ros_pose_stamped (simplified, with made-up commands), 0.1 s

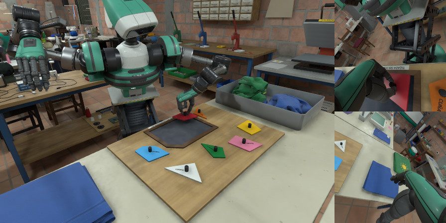R 410 -377 314, 0 0 -100, 100 0 0, 96, tips 15 -12 123, 21 106 124, 4 106 125, -13 107 122, -28 104 102. L 368 158 60, -1 0 -100, 58 81 -1, 2, tips 15 -34 124, 16 -58 125, 6 -44 63, -10 -41 57, -21 -41 52. Camera 1166 -251 511, -83 33 -44, 38 92 -3
right_pose: {position: {x: 0.4098, y: -0.3766, z: 0.3145}, orientation: {x: -0.707, y: -0.707, z: 0.000, w: 0.000}}
right_gripper: {position: 0.0960}
right_thumb: {thumb_x: 0.0149, thumb_y: -0.0120, thumb_z: 0.1231}
right_index: {index_x: 0.0211, index_y: 0.1056, index_z: 0.1242}
right_middle: {middle_x: 0.0039, middle_y: 0.1063, middle_z: 0.1253}
right_ring: {ring_x: -0.0125, ring_y: 0.1067, ring_z: 0.1216}
right_little: {little_x: -0.0282, little_y: 0.1043, little_z: 0.1022}
left_pose: {position: {x: 0.3684, y: 0.1583, z: 0.0604}, orientation: {x: -0.307, y: -0.952, z: 0.004, w: 0.004}}
left_gripper: {position: 0.0021}
left_thumb: {thumb_x: 0.0153, thumb_y: -0.0340, thumb_z: 0.1239}
left_index: {index_x: 0.0162, index_y: -0.0583, index_z: 0.1253}
left_middle: {middle_x: 0.0061, middle_y: -0.0440, middle_z: 0.0634}
left_ring: {ring_x: -0.0097, ring_y: -0.0413, ring_z: 0.0569}
left_little: {little_x: -0.0213, little_y: -0.0409, little_z: 0.0516}

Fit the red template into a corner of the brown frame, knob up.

right_pose: {position: {x: 0.4099, y: -0.3765, z: 0.3143}, orientation: {x: -0.707, y: -0.707, z: 0.000, w: 0.000}}
left_pose: {position: {x: 0.3684, y: 0.1583, z: 0.0481}, orientation: {x: -0.294, y: -0.956, z: 0.005, w: 0.006}}
left_gripper: {position: 0.0003}
left_thumb: {thumb_x: 0.0163, thumb_y: -0.0408, thumb_z: 0.1215}
left_index: {index_x: 0.0172, index_y: -0.0509, index_z: 0.1229}
left_middle: {middle_x: 0.0061, middle_y: -0.0447, middle_z: 0.0627}
left_ring: {ring_x: -0.0106, ring_y: -0.0419, ring_z: 0.0563}
left_little: {little_x: -0.0213, little_y: -0.0419, little_z: 0.0505}
